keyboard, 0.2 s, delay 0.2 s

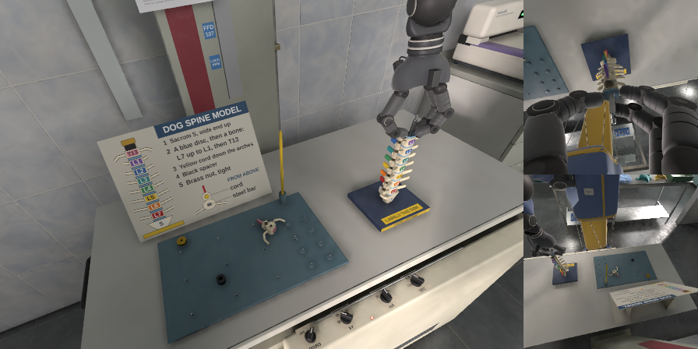R 320 367 514, 8 98 -16, 99 -6 13, 16, tips 0 -22 160, 15 22 160, -15 11 159. Base. Camera 616, -6 67 74, 100 9 0

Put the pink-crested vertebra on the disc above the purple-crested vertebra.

> z18 thumb 0 0 -1 index 0 -3 0
